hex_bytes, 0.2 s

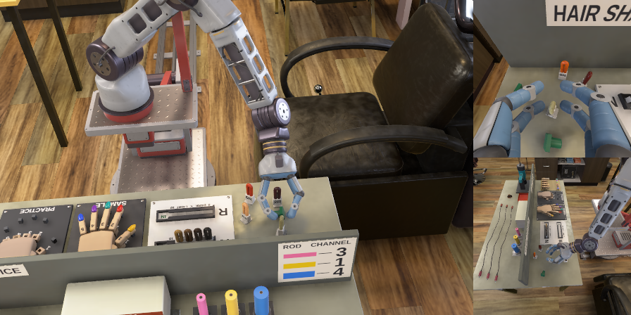R 59 998 830, 7 63 -77, -100 -1 -9, 25, tips 18 -20 147, 18 20 146, -18 20 146, -18 -20 146. Camera 1077, -4 69 72, 100 5 0

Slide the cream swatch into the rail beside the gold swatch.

79E80085D800800800CD0800800800800800800800800800800800800
